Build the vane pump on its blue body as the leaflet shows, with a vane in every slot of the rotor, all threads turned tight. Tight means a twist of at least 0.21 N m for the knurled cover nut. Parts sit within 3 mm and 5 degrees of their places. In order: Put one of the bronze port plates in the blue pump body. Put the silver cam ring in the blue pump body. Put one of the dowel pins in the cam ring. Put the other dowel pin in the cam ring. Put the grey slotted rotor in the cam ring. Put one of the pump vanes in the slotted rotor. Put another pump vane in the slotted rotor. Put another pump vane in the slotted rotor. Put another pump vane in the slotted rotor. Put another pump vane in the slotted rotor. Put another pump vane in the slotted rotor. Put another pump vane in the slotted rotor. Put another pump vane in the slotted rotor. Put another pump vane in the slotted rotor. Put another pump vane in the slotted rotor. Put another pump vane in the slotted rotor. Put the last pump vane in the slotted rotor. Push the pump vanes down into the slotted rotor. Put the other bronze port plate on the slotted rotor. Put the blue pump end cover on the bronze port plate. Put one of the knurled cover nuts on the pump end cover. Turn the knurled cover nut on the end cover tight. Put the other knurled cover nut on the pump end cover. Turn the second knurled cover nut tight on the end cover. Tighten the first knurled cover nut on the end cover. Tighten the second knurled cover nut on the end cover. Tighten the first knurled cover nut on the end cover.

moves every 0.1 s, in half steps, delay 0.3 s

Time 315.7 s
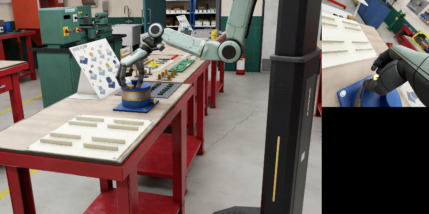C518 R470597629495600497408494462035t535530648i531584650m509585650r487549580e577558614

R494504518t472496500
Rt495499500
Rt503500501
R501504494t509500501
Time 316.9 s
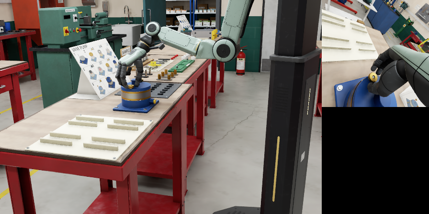C518 R469596631496600498412495453032t519529649i531582650m509580649r487549580e573557617

R501508496498544500500t502504500i500496500m499500500
R501508496498544500500t502500500i500501500m499500500
R501508496500542500500t505513497i499495498m499493497r500500499
R501508496500542500500t507528491i498487496m500486494r500500496
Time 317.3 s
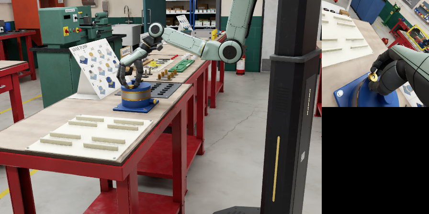C518 R469596631495600499403495475025t517534649i531578650m509577650r487549580e578559614

R499506496500544502500t509539484i497481493m499481491
R499506496500544502500r500500496
R499506496500542502500i496482494m499481492r500500497
R498504498500544500500t513536485r500500497
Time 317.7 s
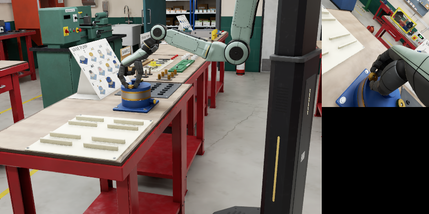C518 R470596631496600500400496506020t515536648i531576649m508576649r487549578e583559611

R498504498500536500500t516536485m500480491r500500497
R500504500500520500500r500501497
Rt517535485r500501497
Rr500501497
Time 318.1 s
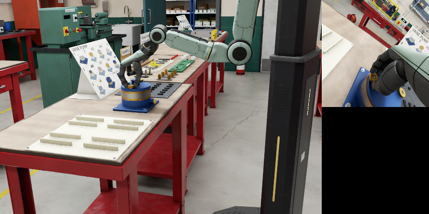C518 R469597631495600502407495537017t509538647i531574649m508576649r487549573e584559609

Rt517536485r500501497
Ri497483493
R500504498500502500500
Rt518537484r500501499
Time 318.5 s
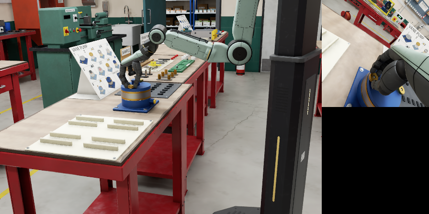C518 R469597631496600502410495544016t512539647i531574649m508575649r487550569e584559609

hold
hold
R497504497500508500500
R497504497500518500500
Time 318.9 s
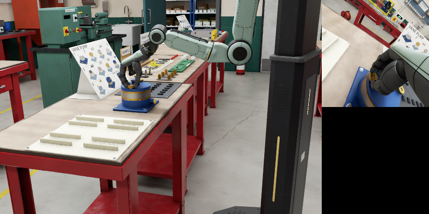C518 R470596631496600503410495544018t513538647i531575649m508575649r487551567e584559609

R497504497500524500500
R497504497500524500500t518537484i496481493
R497504497500520500500
Rt515536484i497480493m499482492
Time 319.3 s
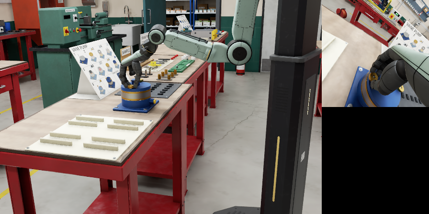C518 R470596631496600503414495551018t513538647i531575649m508575649r487551567e584559609

hold
Rt504536484i497481493
Rt500534486i496482494m499485493
Rt498517494i498492497m500493497r500500501
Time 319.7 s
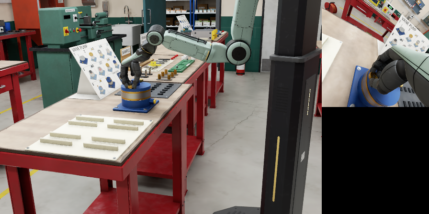C518 R470597631497600503420496559011t523542647i531574649m508570648r487552567e582559609

Rt500499500i500501500m501500500
Rt501499500i500502500m501501500
Rt501499500i500502500
Ri500502500m500500499
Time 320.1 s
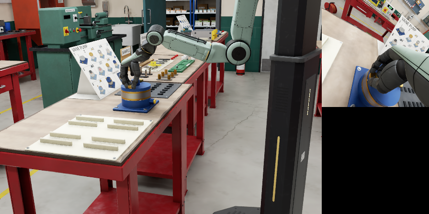C518 R470597631497600503420495559011t523541648i531572649m507571649r487552567e582559609

Rt501500500i500502500m500500499r500499500
Rt500496500i500505500m500504499r500499502
Rt499490500i500509500m500510499r500498506
Rt497489500m501512500r500499506
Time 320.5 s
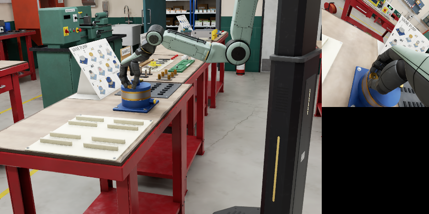C518 R469597631497600503420495559018t523538648i532575649m508574649r487551568e582559609

Rt497494501i499505501m501507501r500499507
Rm500501501r500499506
hold
R500502500500494500500
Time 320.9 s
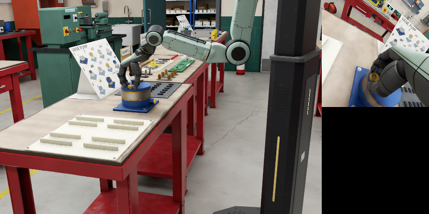C518 R469597630496600503420495560034t522530648i532583649m508583649r487549573e582559609

R500502502500484500500r500500501
R500502502500474500500
R500502500500462500500
R500502502498456500500
